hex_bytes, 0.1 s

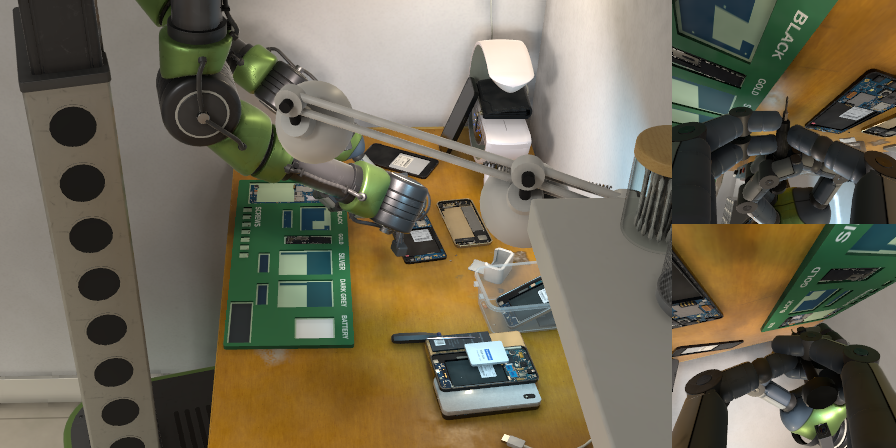R 53 988 1425, -46 54 71, -89 -21 -41, 0, tips 0 2 127, 12 -1 131, -12 6 130. L 36 1001 1430, 25 82 -52, 90 0 43, 5, tips 0 11 128, 12 -10 130, -12 -12 130. Base. Camera 1054, 0 58 81, 100 0 0

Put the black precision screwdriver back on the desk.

800800800800800800FFF800800800800800800800800800800800800800800800FFF800800800800800800800800800800800800
